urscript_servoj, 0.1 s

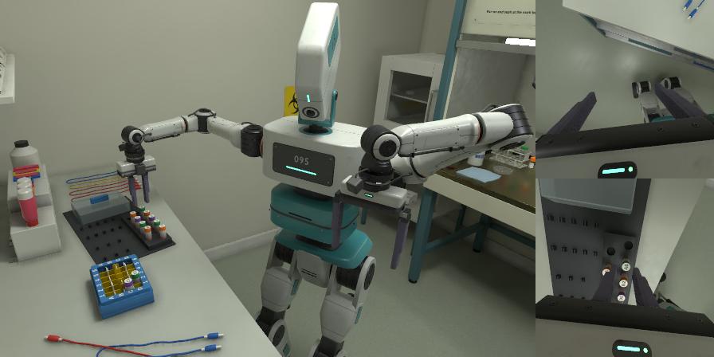R joints 90 109 -90 98 -90 90 -84, 257 -620 101, 1 0 -100, -96 29 -1, 34. L joints -15 129 35 119 -50 85 -136, 342 278 279, 0 0 -100, 0 -100 0, 128. Torso joints 336. Base. Camera 1074 496 781, -76 -50 -41, -56 83 2
servoj([1.5762, 1.9099, -1.5777, 1.7075, -1.5698, 1.5623, -1.4748]) # right
rq_move(187) # right
servoj([-0.2542, 2.2441, 0.6168, 2.0792, -0.8715, 1.4797, -2.3679]) # left
rq_move(0) # left
set_torso([0.336])
set_base([0.000, 0.000, 0.0000])

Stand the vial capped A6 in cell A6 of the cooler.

servoj([1.5632, 1.9164, -1.5961, 1.7067, -1.5730, 1.5336, -1.4816]) # right
servoj([-0.2534, 2.2451, 0.6174, 2.0782, -0.8708, 1.4806, -2.3683]) # left
set_base([0.000, 0.000, 0.0003])
